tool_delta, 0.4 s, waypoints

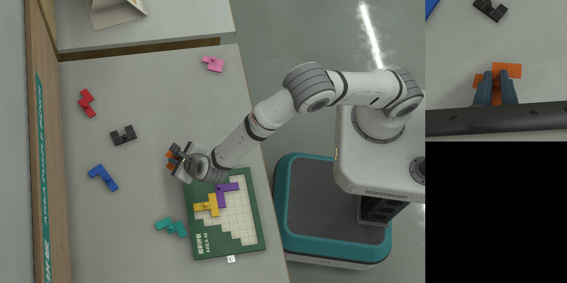R -24 1593 674, -45 76 47, 45 -26 85, 11. Base. Camera 1676, 5 91 42, 100 -6 0

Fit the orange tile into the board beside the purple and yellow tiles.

R473498477531494458496 B500500500
